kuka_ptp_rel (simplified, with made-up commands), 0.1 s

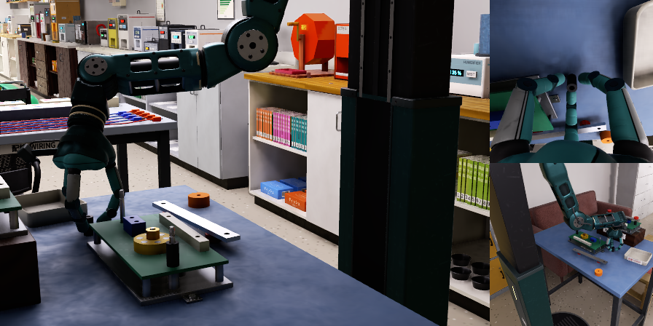R joints 17 11 75 39 -74 103, 467 -47 866, 0 0 -100, -60 -80 0, 26, tips 0 -21 152, 19 11 152, -18 10 152. Torso joints 843. Base. Camera 681 1061 1202, -40 -89 -21, -91 41 -1

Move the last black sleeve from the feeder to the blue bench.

GRIP(29.1)
